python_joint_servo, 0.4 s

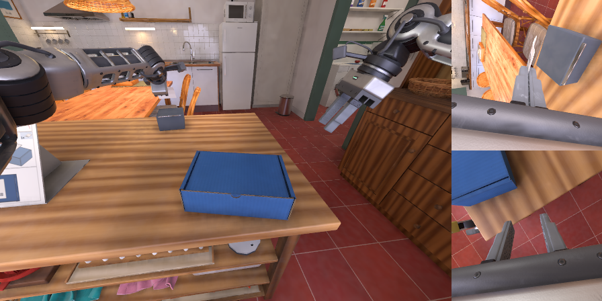R joints 110 32 -93 59 -59 93 -58, 555 -168 175, 1 41 -91, 100 -3 0, 40. L joints 113 30 -120 47 -109 46 -35, 749 392 200, 79 36 -50, -45 -21 -87, 0. Torso joints 266. Base. Head 11 33. Camera 127 17 339, 82 16 -54, 19 -98 0
right.servo_j([1.913, 0.560, -1.622, 1.022, -1.023, 1.615, -1.007])
right.gripper.move(0.040)
left.servo_j([1.964, 0.531, -2.094, 0.821, -1.905, 0.801, -0.608])
left.gripper.move(0.000)
torso.move(0.266)
base.move(0.000, 0.000, 0.000)
head.move(0.190, 0.575)

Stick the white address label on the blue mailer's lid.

right.servo_j([1.914, 0.560, -1.622, 1.023, -1.023, 1.615, -1.007])
left.servo_j([1.967, 0.530, -2.092, 0.821, -1.903, 0.805, -0.611])
